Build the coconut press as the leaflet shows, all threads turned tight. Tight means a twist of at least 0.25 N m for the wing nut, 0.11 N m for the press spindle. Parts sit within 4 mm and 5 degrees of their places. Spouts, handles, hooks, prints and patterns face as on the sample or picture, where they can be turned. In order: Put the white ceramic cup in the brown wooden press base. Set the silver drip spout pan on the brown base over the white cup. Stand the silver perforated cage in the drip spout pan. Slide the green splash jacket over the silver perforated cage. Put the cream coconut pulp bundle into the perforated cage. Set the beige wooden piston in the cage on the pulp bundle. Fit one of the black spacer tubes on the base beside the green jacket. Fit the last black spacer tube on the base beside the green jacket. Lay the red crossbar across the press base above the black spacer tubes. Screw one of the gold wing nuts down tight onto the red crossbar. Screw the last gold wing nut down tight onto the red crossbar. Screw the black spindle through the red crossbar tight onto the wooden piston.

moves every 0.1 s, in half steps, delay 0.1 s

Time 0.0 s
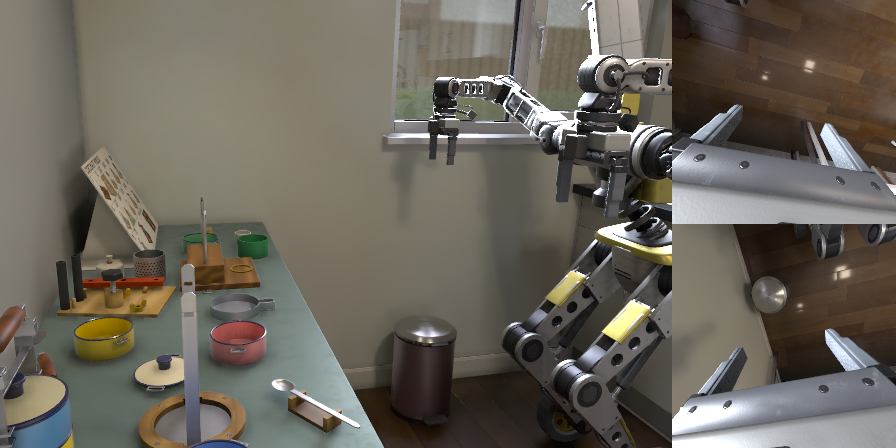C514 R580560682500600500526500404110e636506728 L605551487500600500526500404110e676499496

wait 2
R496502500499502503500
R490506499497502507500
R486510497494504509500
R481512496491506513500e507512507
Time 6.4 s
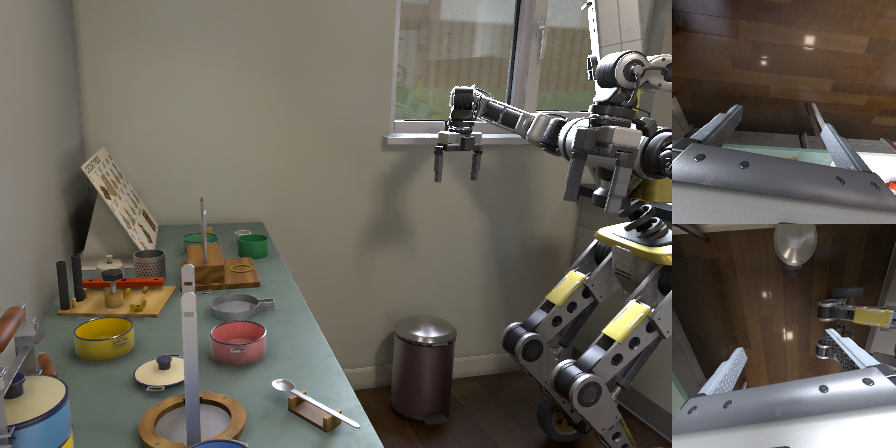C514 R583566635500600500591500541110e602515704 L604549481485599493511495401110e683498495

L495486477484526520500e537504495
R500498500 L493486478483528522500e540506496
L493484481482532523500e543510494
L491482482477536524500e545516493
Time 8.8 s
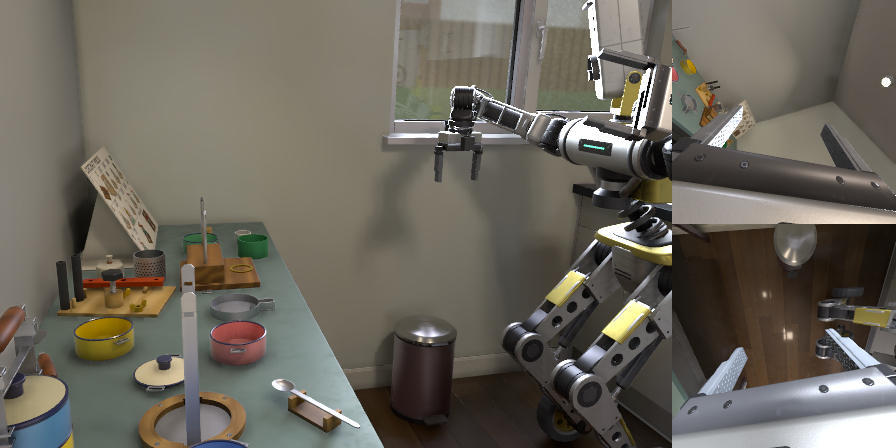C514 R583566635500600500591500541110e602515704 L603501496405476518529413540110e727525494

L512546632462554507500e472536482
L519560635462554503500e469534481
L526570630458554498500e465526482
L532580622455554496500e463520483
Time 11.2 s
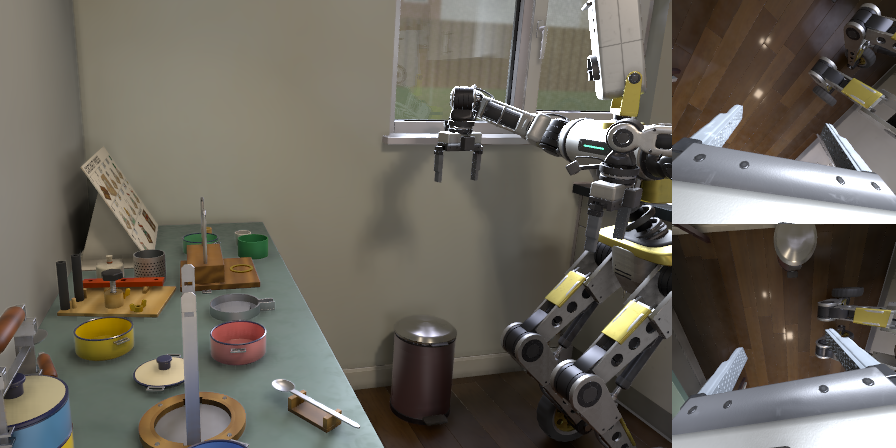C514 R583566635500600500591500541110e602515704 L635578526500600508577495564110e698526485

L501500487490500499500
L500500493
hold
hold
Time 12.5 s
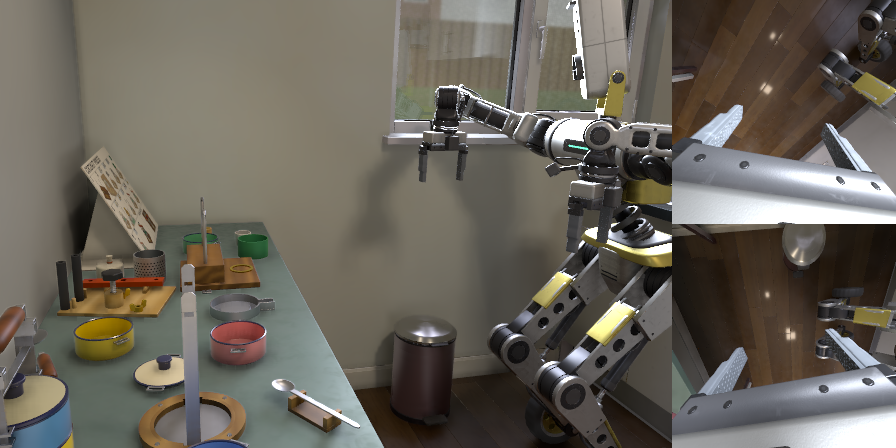C514 R570566632500600500591500541110e592515702 L622578519500600500577500564110e685525482

B549500495
B554500495
B558499494
B561499493
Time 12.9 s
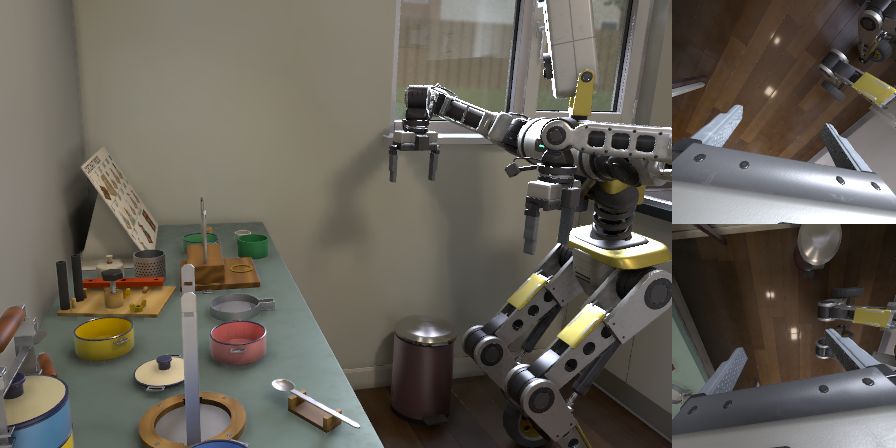C514 R552566629500600500592500539110e573515698 L602578515500600500578500563110e663525476

B564499493
B567500493
B570500493
B571500492
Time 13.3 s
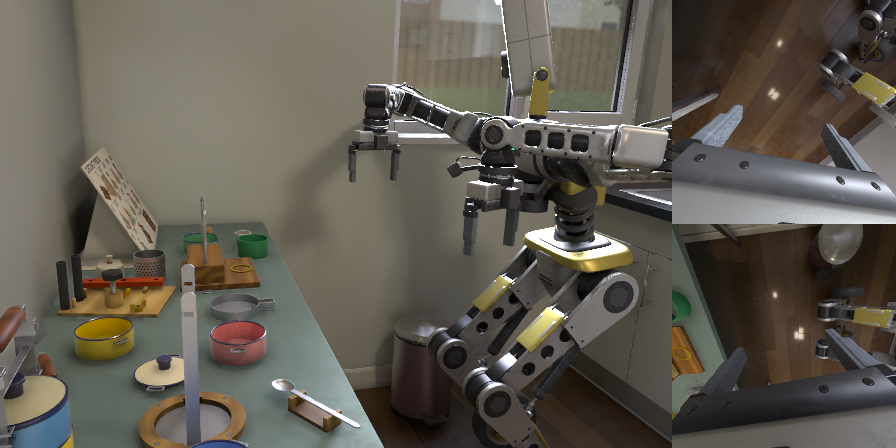C514 R521566624500600500593500537110e547515693 L569578509500600500579500561110e633525470

B572499492
B572499493
B572500493
B570500492
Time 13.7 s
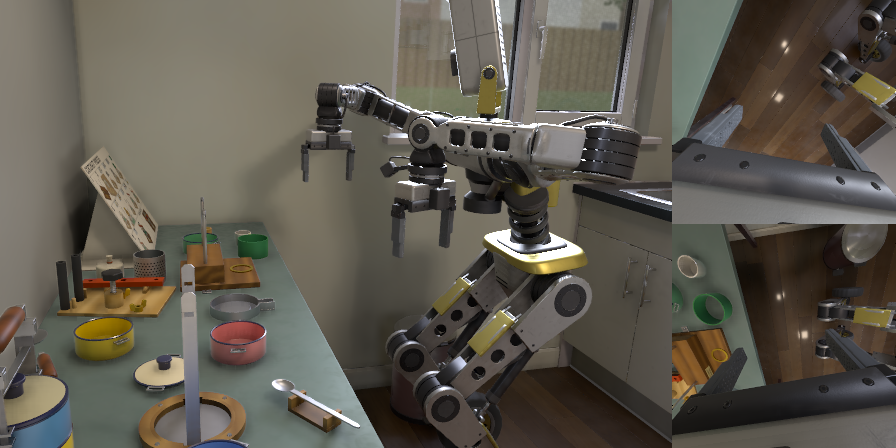C514 R491566620500600500594500535110e519515689 L536578504500600500581500559110e599525463

B568499492
B566499493
B564500494
B560500494
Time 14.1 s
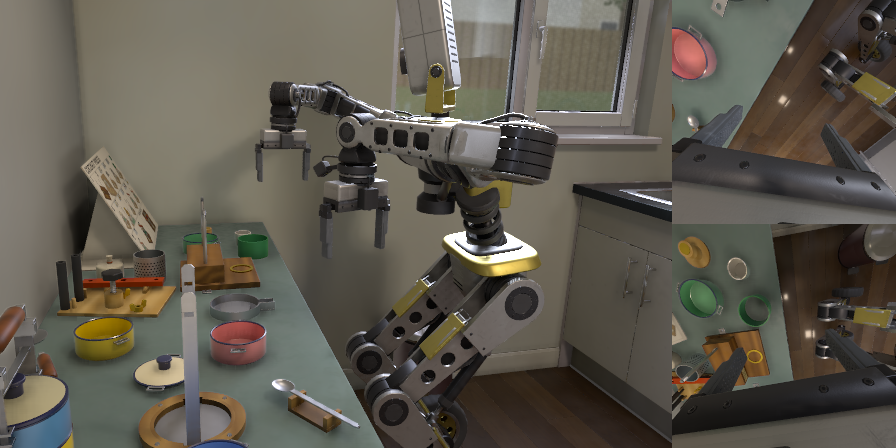C514 R462566617500600500594500533110e491515685 L504578500500600500582500557110e566525458

B556500494
B551500494
B546500495
B541500496
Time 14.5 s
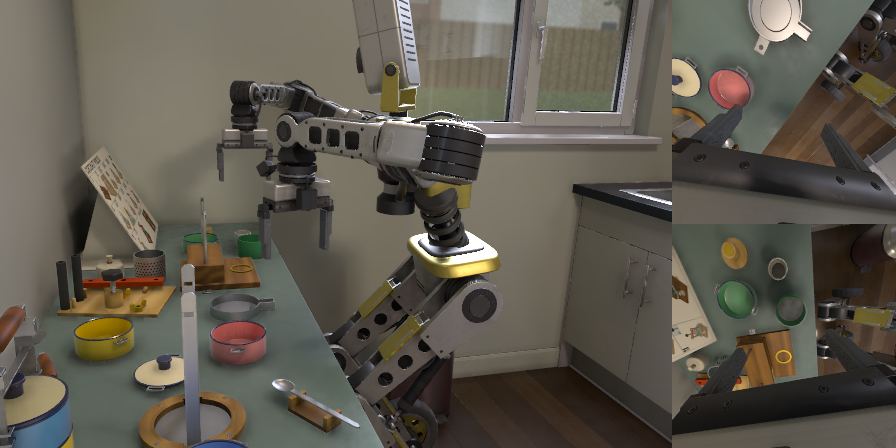C514 R439566615500600500595500531110e468515682 L479578497500600500583500556110e539525453

B535500497
B529499497
B523499497
B516500498
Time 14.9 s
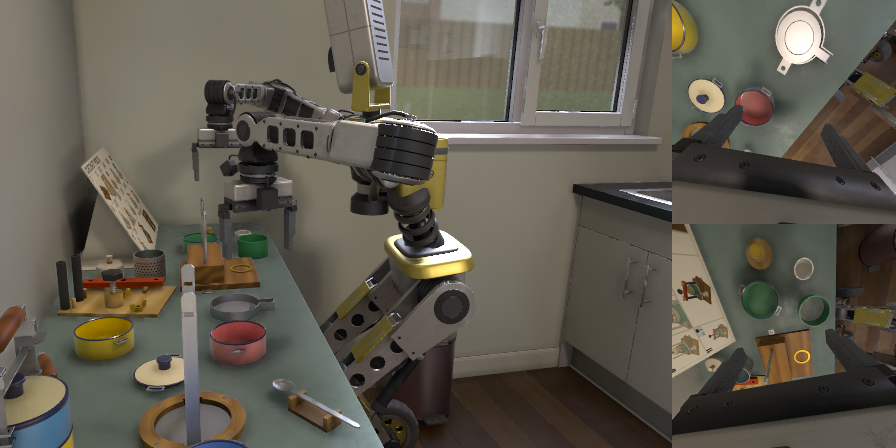C514 R425566614500600500595500530110e454515680 L464578496500600500584500555110e522525451

B509501499
B503500498
B500500487
B500500470
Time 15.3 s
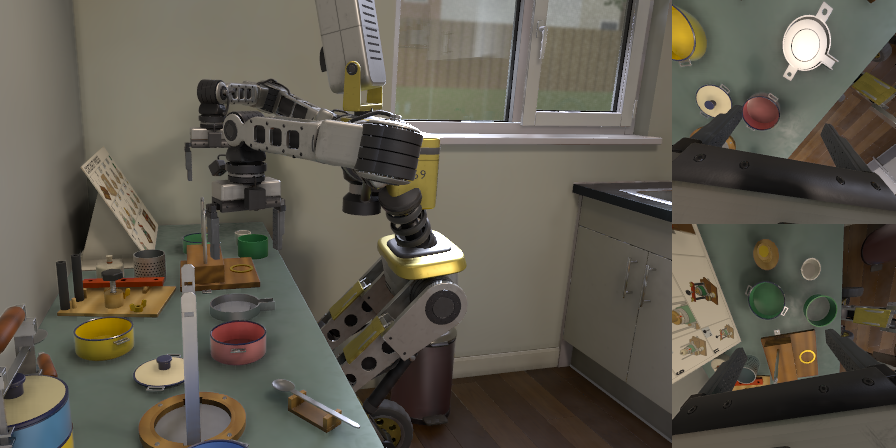C514 R422566614500600500596500529110e449515680 L460578496500600500584500554110e516525451

L498500501 B500500453
R499500503 B500500442
B500500438
B501500440
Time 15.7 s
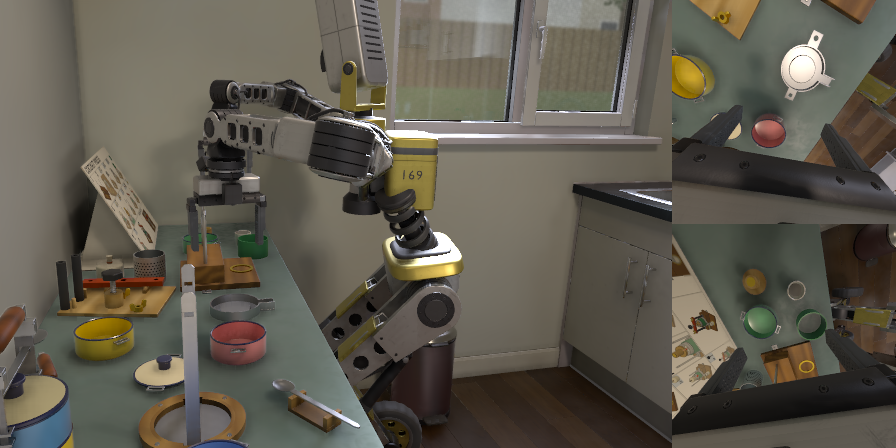C514 R428566629500600500599500515110e463515689 L448578506500600500591500541110e500525453

L500500500 B501500449
B500500464
B500500482
R501500497
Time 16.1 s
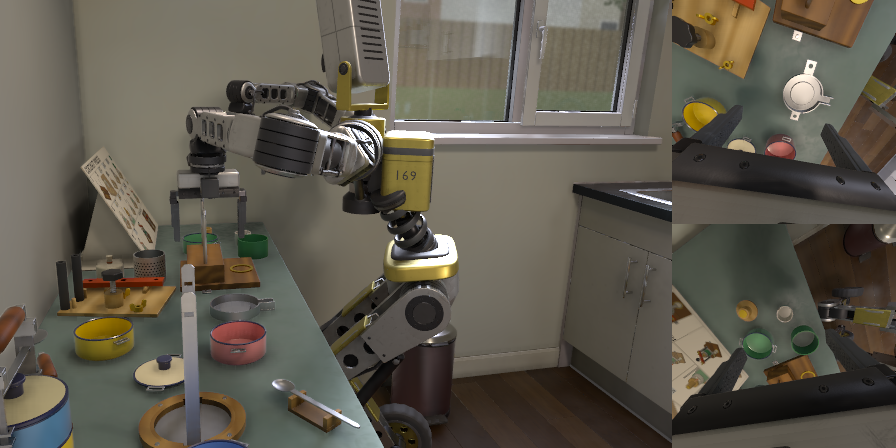C514 R435566642500600500600500501110e480515697 L438578517500600500596500528110e480525458

L501500497
hold
R500500500
hold
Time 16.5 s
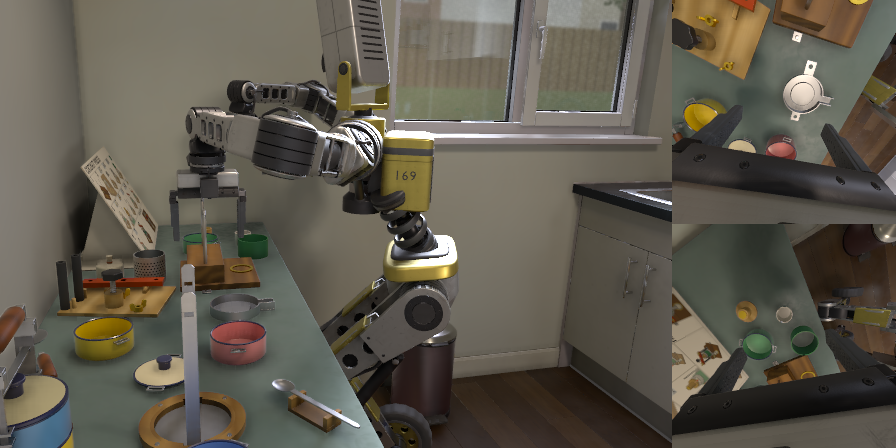C514 R435566642500600500600500501110e481515697 L438578517500600500596500528110e480525458

hold
R500512500500492500460
R500528500500482500460
R500542500500472500460
R500550500500468500487
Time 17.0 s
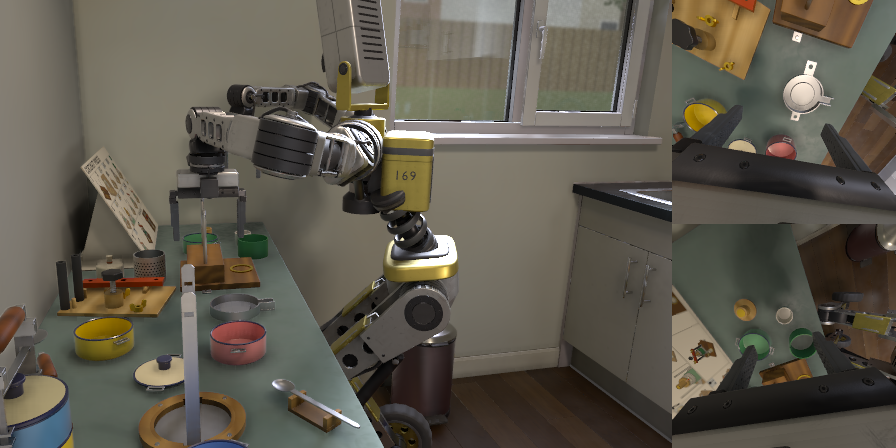C514 R435570642500600500599500510068e481516697 L438578517500600500596500528110e480525458

R500554500500466500500
R502556499500464500500
R500554500500464500500
R500554500500464500500
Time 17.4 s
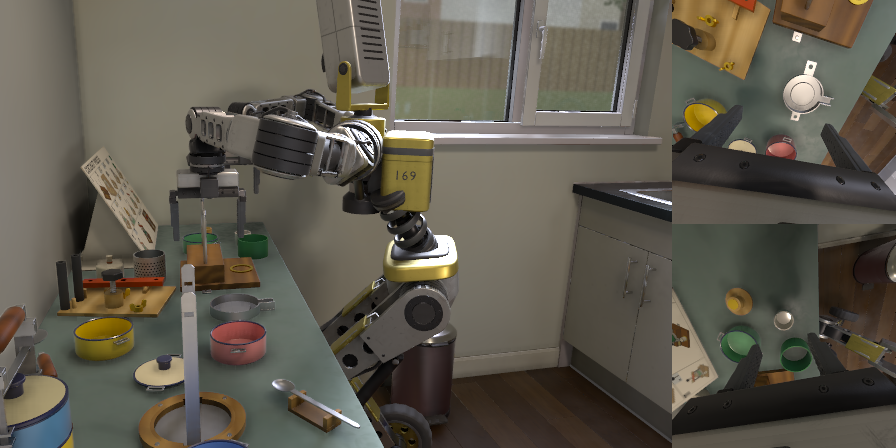C514 R435582641500600500593500536064e479522698 L438578517500600500596500528110e480525458

R500554500500464500500
R500554500500464500500
R500554500500464500500
R502552499500468500500e494514499
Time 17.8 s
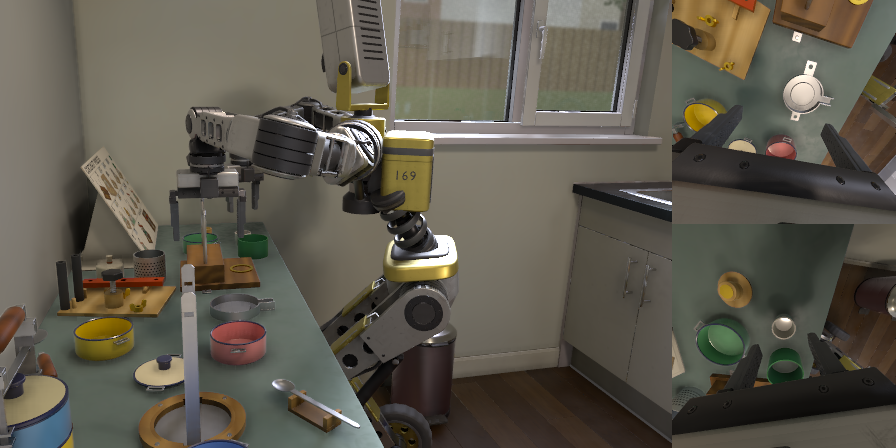C514 R435592642500600500582500557064e478527699 L438578517500600500596500528110e480525458

R500544500500476500500
R500534500500484500500
R500520500
R500508500
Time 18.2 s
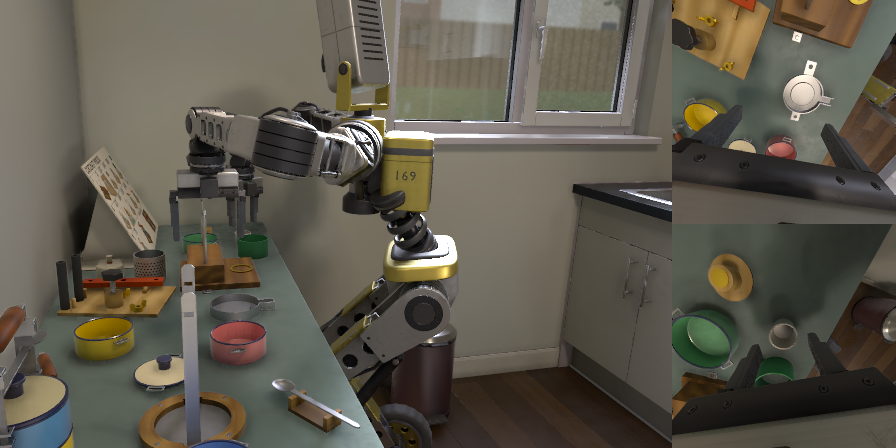C514 R435603641500600500569500573064e477531698 L438578517500600500596500528110e480525458

hold
R500502500
hold
hold
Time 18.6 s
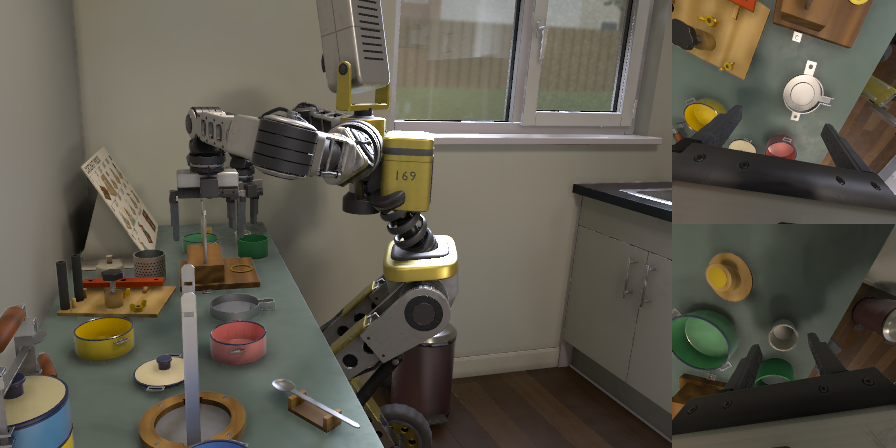C514 R435604641500600500569500573064e476531698 L438578517500600500596500528110e480525458

R500514500
R499530498
R499538498
R500536500
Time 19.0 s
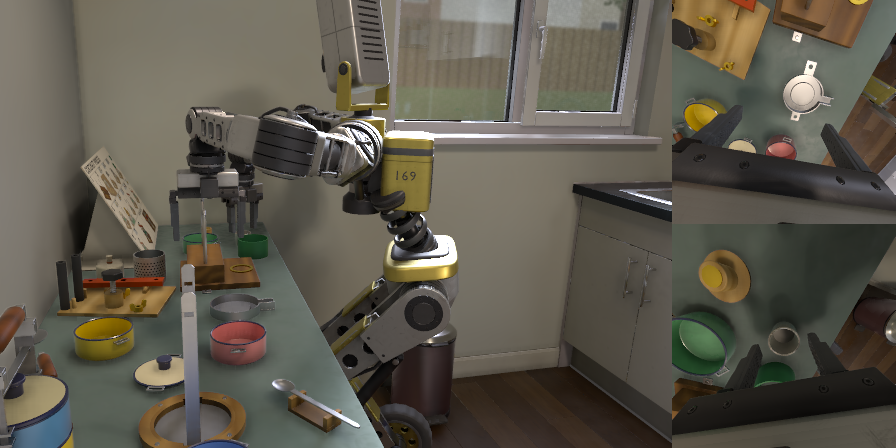C514 R435608641500600500569500572064e476533698 L438578517500600500596500528110e480525458

R500524500
R500512500
hold
hold
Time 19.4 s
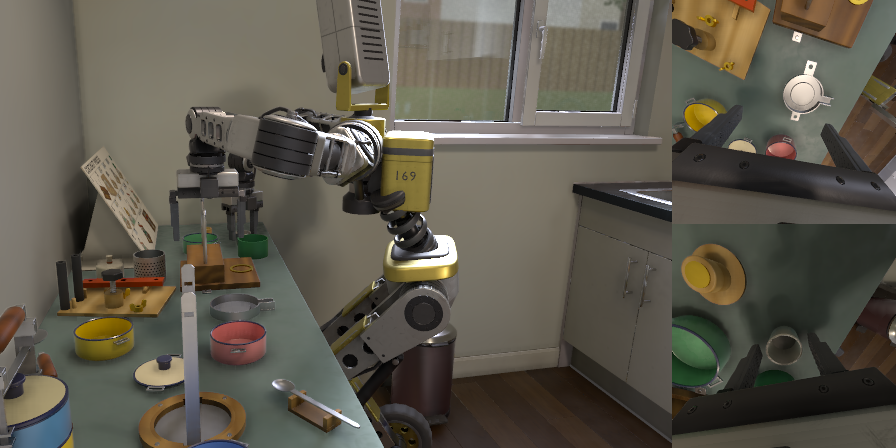C514 R435612641500600500569500572064e475535697 L438578517500600500596500528110e480525458

hold
R500500500500500500475
hold
hold
hold
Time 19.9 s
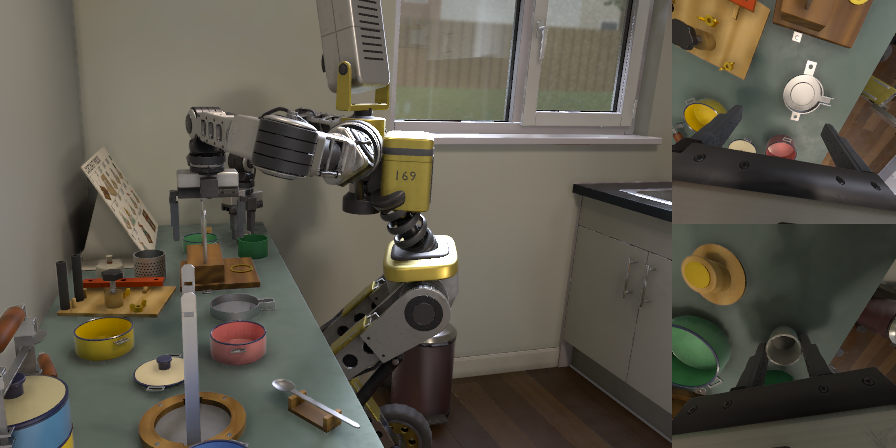C514 R435612641500600500569500572044e475535697 L438578517500600500596500528110e480525458

R500492500500498500500
R500478500500498500495
R501460497500492500500
R503446489500484500500
R504444476500478500500
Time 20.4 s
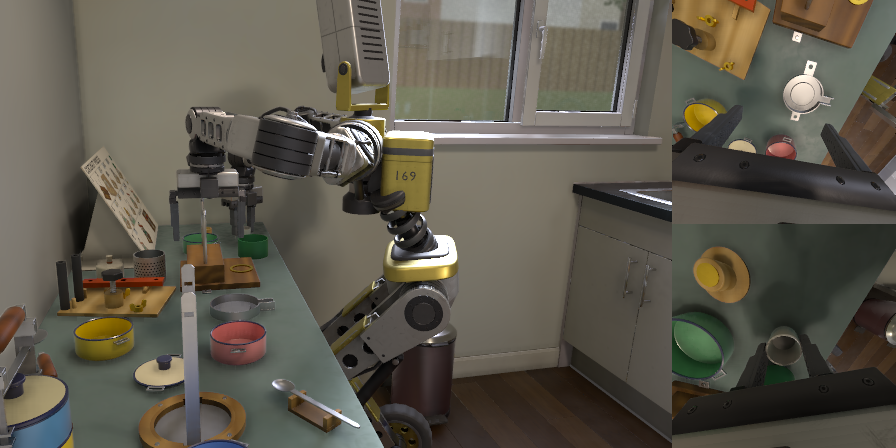C514 R435608641500600500567500574044e476534698 L438578517500600500596500528110e480525458

R506448461500474500500
R509458447500472500500e471474473
R510468437500472500500e464478466
R511478424500470500500e455480451
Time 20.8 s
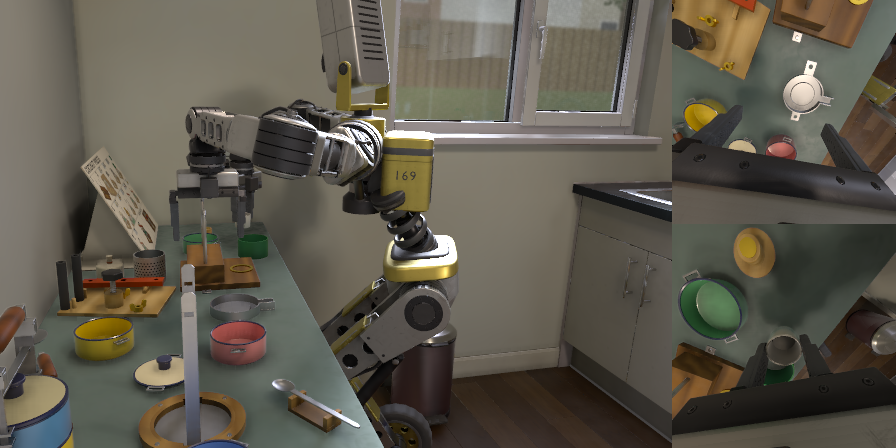C514 R436597633500600500552500586044e472528694 L438577517500600500596500528110e479525458

R513488412499466498500
R513494404500464500500
R515498403500464500500
R515502403498464501500
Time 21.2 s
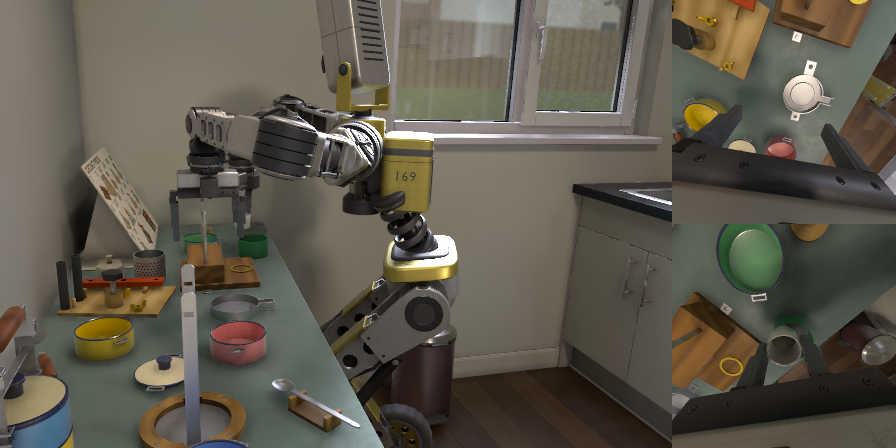C514 R439593615500600501529499596044e461525682 L438578517500600500596500528110e480526458

R515504403497464499500
R515508403497464499500
R514514406500464500500
R512520417500466500500
